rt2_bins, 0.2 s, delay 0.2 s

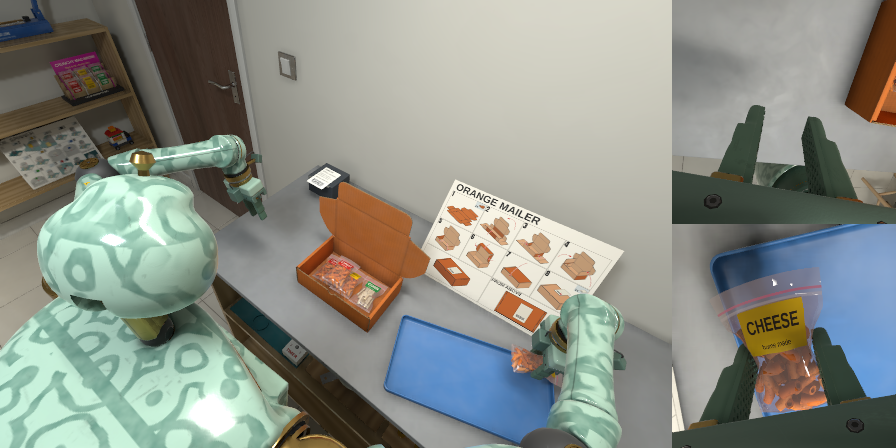R 572 -484 916, 0 2 -100, -96 -27 -1, 42. L 489 299 998, 11 -21 -97, -3 -98 21, 30. Base. Camera 51 -277 1657, 58 40 -71, 59 -81 2

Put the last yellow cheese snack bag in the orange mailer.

0 122 173 135 128 128 177 159 128 128 128 128 128 128 184 128 128 128
